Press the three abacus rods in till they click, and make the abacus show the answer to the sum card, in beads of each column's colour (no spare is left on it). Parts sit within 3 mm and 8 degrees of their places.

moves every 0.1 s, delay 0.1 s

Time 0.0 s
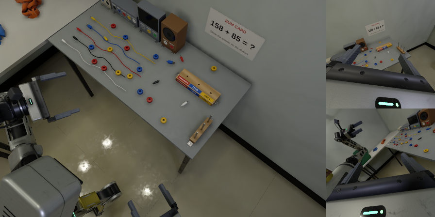C567 R487692259448507585578544545110e502746170 L429656332583529547535539415110e354696341

hold
B504500500
B515500500
B529500500
B542500500
B552500500
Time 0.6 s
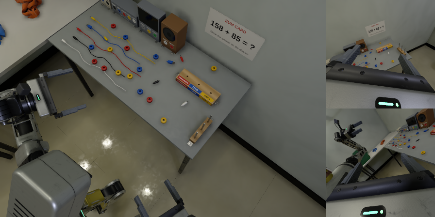C567 R496692265448507585578544545110e512746176 L438656338583529548535539415110e364696348

B558500500
B559500501
B556500501
B550500500
B540500500
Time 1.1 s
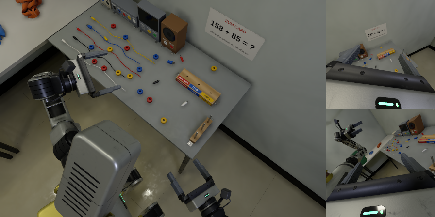C567 R522692283448507585578544545110e537746194 L464656356583529548535539415110e389696365

B527500500
B513500500
hold
B499500500
B501500500
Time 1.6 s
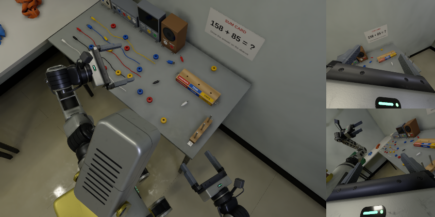C567 R528692287447507585578544545110e544746198 L470656360583529548535539415110e395696369

B503500500
B505500500
B505500500
B506500500
B507500500
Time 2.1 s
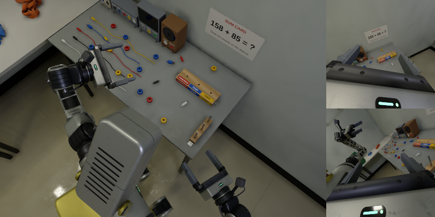C567 R530692289448507585578544545110e545746199 L472656362583529548535539415110e397696370

B507500500
B508500500
B508500500
B509500500
B509500500
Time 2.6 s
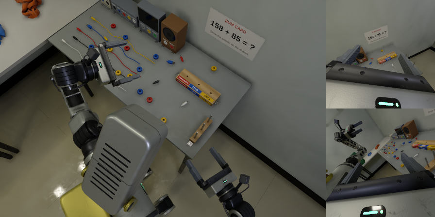C567 R533692291448507585578544545110e549746202 L476656364583529548535539415110e401696373

B510500500
B510500500
B510500500
B510500500
B511500500
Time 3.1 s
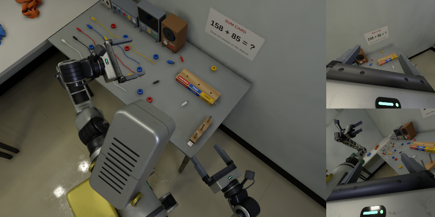C567 R538692294448507585578544545110e554746205 L480656367583529548535539415110e405696376

B511500500
B511500500
B510500500
B510500500
B510500500
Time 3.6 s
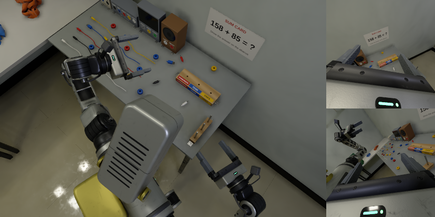C567 R543692297448507585578544545110e558746208 L485656370583529548535539415110e410696379

B510500500
B509500500
B508500500
B508500500
B507500500
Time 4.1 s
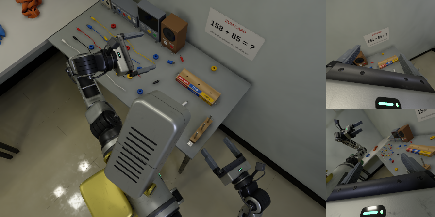C567 R547692300448507585578544545110e562746211 L489656373583529548535539415110e414696382

B506500501
B506500501
B505500500
B504500499
B503500500
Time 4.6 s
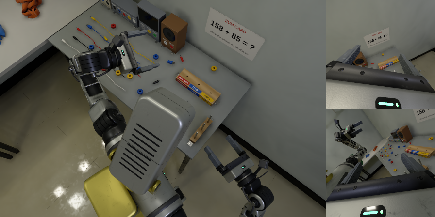C567 R549692302448507585578544545110e565746213 L492656375583529548535539415110e417696384

B502500500
B502500500
hold
hold
hold
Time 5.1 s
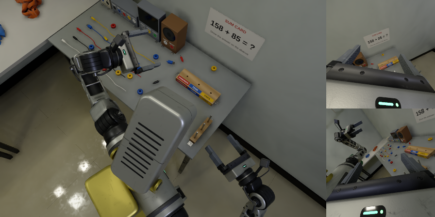C567 R550692302448507585578544545110e566746213 L492656375583529548535539415110e417696384

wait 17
L504503499499503501473
L509508498498506503460
L516517497496509505460
L522525495495513506460
L527532495495515507500
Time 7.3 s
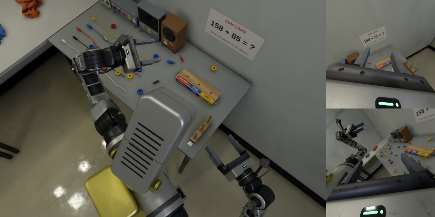C567 R550692302448507585578544545110e566746213 L498661374586535537524536410046e420700385

L530537495495515508500
L532541494495515508500
L532543494495514507500
L531544493495512506500
L530545491496511505500
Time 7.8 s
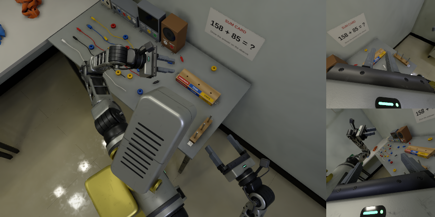C567 R550692302448507585578544545110e566746213 L515683371586550509493528404030e424711385

L528545487496511505500
L525546484496510505500
L522546482497510505500
L520546478497510505500
L517545475497509504500
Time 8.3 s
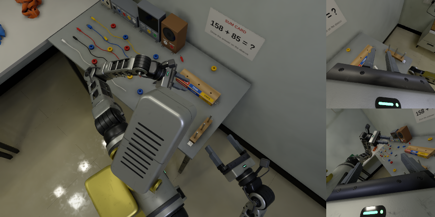C567 R550692302448507585578544545110e566746213 L529709363580558488471520406030e427718384

L513544472496509505500
L508543467496511506500
L504540465496512505500
L500536464496511505500
L498533465496510506500
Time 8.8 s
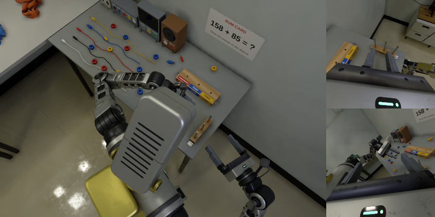C567 R550692302448507585578544545110e566746213 L534732345570564468452510413030e433730380

L498531468496510505500
L499529472497508504500
L502523481498506503500
L504516491499504502500
L503508497
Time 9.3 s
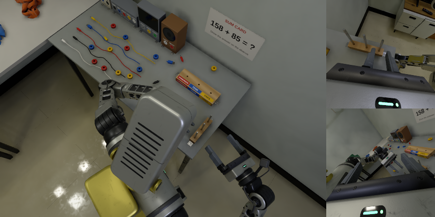C567 R550692302448507585578544545110e566746213 L534747331559567455439501421030e438737376

hold
L500499500500500501500
hold
L500500501
hold
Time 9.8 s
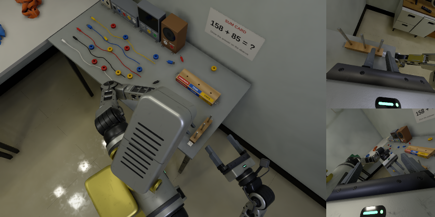C567 R550692302448507585578544545110e566746213 L535748330558567454438500422030e438738376

hold
hold
L505502496
L510504492
L515505489
L517506489
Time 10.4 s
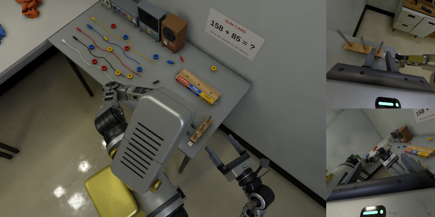C567 R550692302448507585578544545110e566746213 L537750328558567454438500421030e443741374

L514506490
L510504493
hold
L501500499
hold
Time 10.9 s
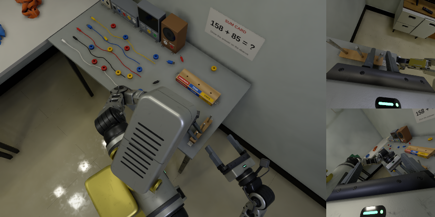C567 R550692302448507585578544545110e566746213 L543752324558567454438500421030e449744372

L500500500500500499470
hold
hold
hold
hold
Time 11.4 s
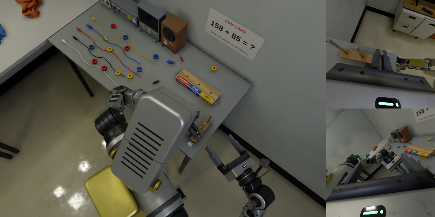C567 R550692302448507585578544545110e566746213 L543752324559567454438500421007e449744372

hold
L500492500
L500482501
L500469504
L500463510500499500500
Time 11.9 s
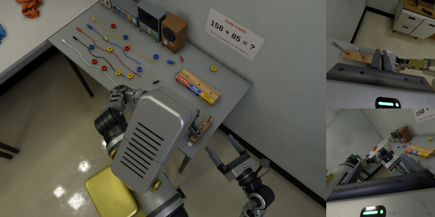C567 R550692302448507585578544545110e566746213 L543746325559567454438500421007e452742375

L499473523500494500500
L499488536499489500500
L498497547499486500500
L498500552500484500500e474491504
L498501554501484500500e476492502
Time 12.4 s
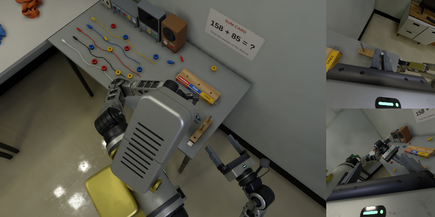C567 R550692302447507585578544545110e566746213 L542737343566567464453500412007e444735379

L498502554500485500500
L498502554500485500500
L498501554500484500500
L497501554501484500500
L497501554501484500500
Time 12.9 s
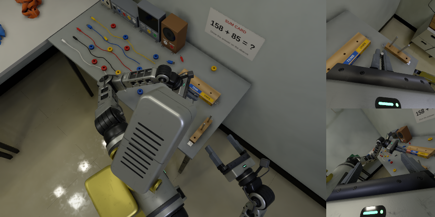C567 R550692302448507585578544545110e566746213 L541737373573566485480500402007e435730380

L497501554500484500500
L497501554500485500500
L497502550500485500500
L497503545500484500500
L497508539501487500500
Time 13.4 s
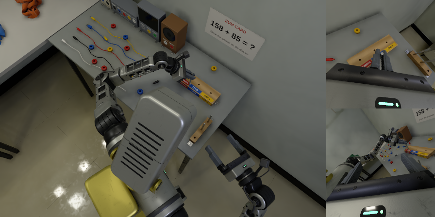C567 R550692302448507585578544545110e566746213 L539738401574567507510499400007e434728381

L498513534501491500500
L499514524500493500500
L499511514500495500500
L499506506
hold
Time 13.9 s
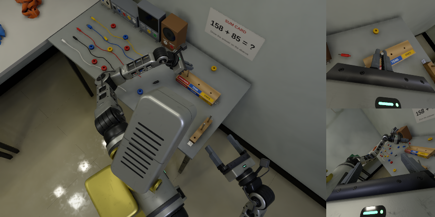C567 R550692302448507585578544545110e566746213 L539744415573566518524500403007e434729381

hold
hold
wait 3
L500502500
L500504500
L500507500
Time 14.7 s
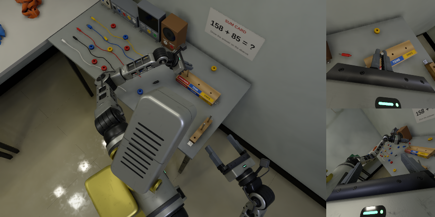C567 R550692302448507585578544545110e566746213 L538745415572567518524500403007e434729381

L500509500
L500506500
hold
hold
L500504500
L500508500
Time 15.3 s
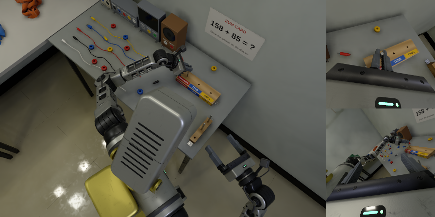C567 R550692302448507585578544545110e566746213 L538748415572567518524500403007e434730380

L501509500
L502508501
L503509501
L503511501
L501512501
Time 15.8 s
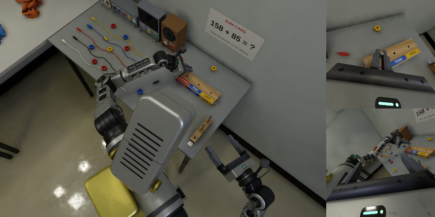C567 R550692302448507585578544545110e566746213 L539750415573566518524500403007e434731379

L500510501
L499506500e502504498
L497502500
L497499499
L498497500
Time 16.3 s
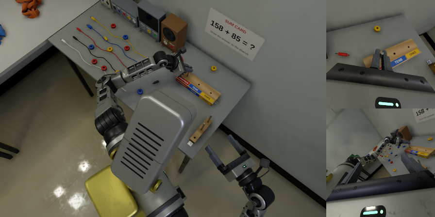C567 R550692302448507585578544545110e566746213 L539750415573566518524500403007e434732379

hold
hold
L499497500500499501523
hold
hold
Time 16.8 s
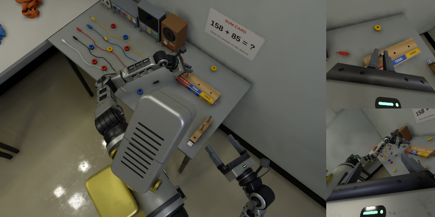C567 R550692302447507585578544545110e566745213 L538749415572567519525500403030e434731379

L499500500
hold
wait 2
L492498498
L483495495
L473492487
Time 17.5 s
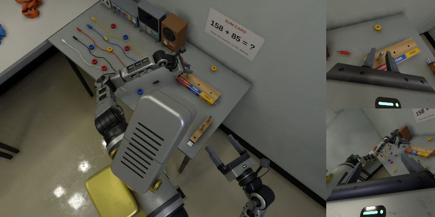C567 R550692302448507585578544545110e566746213 L536748415572567519525500403030e430730379

L471491477500502500500
L486494463500507500500
L503500453500511500500
L511502449499511500500
L513503447499511500500
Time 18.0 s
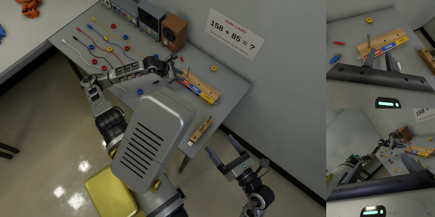C567 R550692302447507585578544545110e566746213 L529746397574567511514500401030e420727376

L514503447500511500500
L514502447500511500500
L513502447500512500500
L513502447499512500500
L513502448499511500500
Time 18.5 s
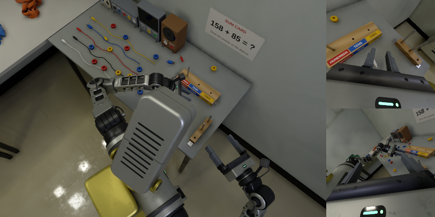C567 R550692302448507585578544545110e566745213 L537747364574567493491500400030e428734375

L513502448500511500500
L511502453500510500500
L509502460500508499500
L507502471500506500500
L505501482500504500500
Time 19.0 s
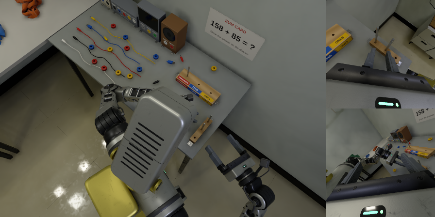C567 R550692302448507585578544545110e566745213 L542748342572567482475500403030e441743372

L502500492
hold
hold
L500500500
L501501500
L506502498
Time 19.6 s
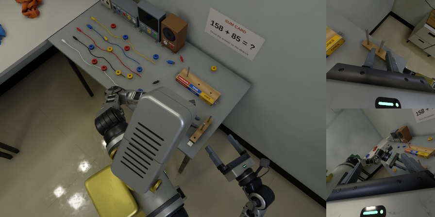C567 R550692302448507585578544545110e566746213 L543748339572567480473500404030e443744371

L511504497
L516506495
L519507495
L517506496500501500500
L511504497
